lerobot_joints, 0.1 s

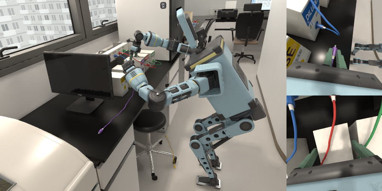R joints 135 11 -70 47 73 -96 31, 726 -141 988, 31 3 -95, 5 -100 -1, 110. L joints 113 50 -58 96 113 -83 -40, 548 186 933, 0 -66 -75, -100 -4 4, 13. Torso joints 271. Base. Camera 14 1425 1504, 34 -83 -45, -94 -35 -6
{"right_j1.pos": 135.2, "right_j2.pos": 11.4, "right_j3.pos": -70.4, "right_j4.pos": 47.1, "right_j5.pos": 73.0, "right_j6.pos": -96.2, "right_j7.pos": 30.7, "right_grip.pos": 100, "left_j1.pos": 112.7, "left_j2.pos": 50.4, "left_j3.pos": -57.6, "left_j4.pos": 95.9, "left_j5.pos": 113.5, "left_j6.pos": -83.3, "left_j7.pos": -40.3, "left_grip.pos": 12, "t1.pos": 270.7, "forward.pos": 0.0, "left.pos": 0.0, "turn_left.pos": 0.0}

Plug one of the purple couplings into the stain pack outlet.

{"right_j1.pos": 133.1, "right_j2.pos": 12.6, "right_j3.pos": -70.6, "right_j4.pos": 49.9, "right_j5.pos": 72.5, "right_j6.pos": -95.1, "right_j7.pos": 32.0, "right_grip.pos": 100, "left_j1.pos": 119.3, "left_j2.pos": 51.0, "left_j3.pos": -58.5, "left_j4.pos": 98.3, "left_j5.pos": 116.2, "left_j6.pos": -83.5, "left_j7.pos": -27.8, "left_grip.pos": 0, "t1.pos": 270.0, "forward.pos": -0.1, "left.pos": 0.2, "turn_left.pos": 0.0}
